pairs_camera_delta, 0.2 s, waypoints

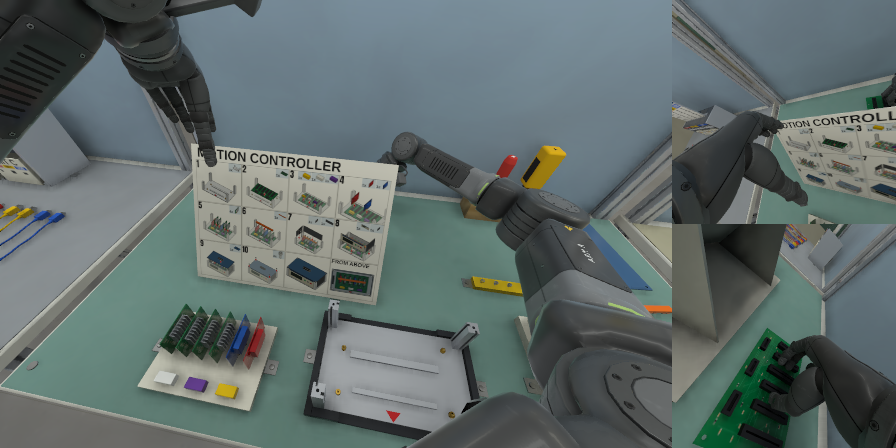R 64 -54 728, -6 70 71, -98 -18 10, 44, tips 15 17 124, 24 76 125, 6 76 125, -10 40 66, -22 39 60. L -198 -130 375, -2 71 70, 38 65 -65, 96, tips 15 12 123, 21 -106 124, 4 -106 125, -13 -107 122, -28 -104 102. Base. Camera 503, 2 -71 -70

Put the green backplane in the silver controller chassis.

R: position x=+0 y=+9 z=+9 rotation rx=+0.0 ry=+0.0 rz=+0.0 thumb thumb_x=+0 thumb_y=+0 thumb_z=+0 index index_x=+0 index_y=+0 index_z=+0 middle middle_x=+0 middle_y=+0 middle_z=+0 ring ring_x=+0 ring_y=+0 ring_z=+0 little little_x=+0 little_y=+0 little_z=+0 | L: position x=+0 y=+0 z=+0 rotation rx=+0.0 ry=-0.1 rz=+0.0 | base forward=+0 left=+0 turn_left=+0.0
